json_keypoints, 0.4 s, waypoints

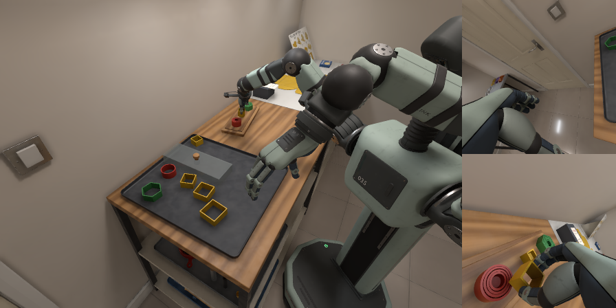R 271 -696 958, 1 0 -100, -44 -90 0, 31, tips 14 17 104, 20 60 105, 6 60 105, -8 36 47. L 519 40 1224, 0 0 -100, -100 0 0, 81, tips 13 10 103, 18 -89 104, 3 -89 105, -11 -90 102. Base. Camera 706 310 1547, -27 -73 -63, -94 35 0
{"right": {"points": [270.0, -695.9, 1078.4, 282.1, -673.5, 958.4, 259.8, -719.3, 958.5], "thumb": [13.6, 16.6, 104.4], "index": [20.1, 60.1, 105.3], "middle": [5.6, 60.1, 105.1], "ring": [-8.2, 35.8, 46.6]}, "left": {"points": [519.5, 39.7, 1343.8, 469.1, 39.9, 1223.9, 569.7, 39.9, 1223.7], "thumb": [12.6, 10.3, 103.3], "index": [17.7, -89.0, 104.3], "middle": [3.3, -89.5, 105.3], "ring": [-10.6, -90.1, 102.1]}, "base": [0.0, 0.0, 0.000]}

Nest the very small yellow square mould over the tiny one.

{"right": {"points": [240.9, -760.3, 1067.9, 253.3, -747.1, 947.9, 230.2, -775.2, 947.9], "thumb": [14.9, 28.6, 102.4], "index": [19.7, 54.0, 104.2], "middle": [5.3, 54.1, 103.4], "ring": [-8.2, 35.9, 46.6]}, "left": {"points": [519.6, 39.6, 1343.8, 469.1, 39.8, 1223.9, 569.7, 39.8, 1223.8]}}
